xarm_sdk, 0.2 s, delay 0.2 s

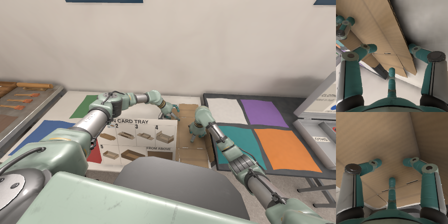R 490 -84 818, 0 0 -100, -74 -67 0, 56, tips 0 -35 146, 32 18 146, -31 18 146. L 614 67 842, 12 -60 -79, -15 78 -61, 77, tips 0 47 147, 40 -23 147, -40 -23 147. Base. Head 12 50. Camera 101 17 1505, 63 13 -77, 21 -98 0
right.set_servo_cartesian([489.9, -83.9, 817.9, -179.7, 0.0, -48.0])
right.set_gripper_position(332)
right.move_thumb(0.0, -34.7, 146.2)
right.move_index(31.5, 18.0, 146.2)
right.move_middle(-31.3, 18.5, 145.9)
left.set_servo_cartesian([613.8, 66.9, 842.4, -142.4, 0.2, -169.0])
left.set_gripper_position(459)
left.move_thumb(0.0, 47.1, 146.8)
left.move_index(39.8, -23.1, 147.0)
left.move_middle(-39.9, -23.1, 146.8)
base.move(0.0, 0.0, 0.0)
head.move(11.9, 50.0)

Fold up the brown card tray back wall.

right.set_servo_cartesian([488.0, -84.2, 802.6, -180.1, -0.1, -48.0])
right.set_gripper_position(339)
right.move_thumb(0.0, -36.6, 147.1)
right.move_index(30.6, 18.3, 146.8)
right.move_middle(-31.2, 17.9, 146.5)
left.set_servo_cartesian([613.9, 66.7, 842.6, -142.5, 0.1, -169.0])
left.set_gripper_position(457)
left.move_thumb(0.0, 45.4, 146.2)
left.move_index(39.7, -23.0, 147.1)
left.move_middle(-39.8, -23.2, 146.5)
head.move(11.8, 50.0)
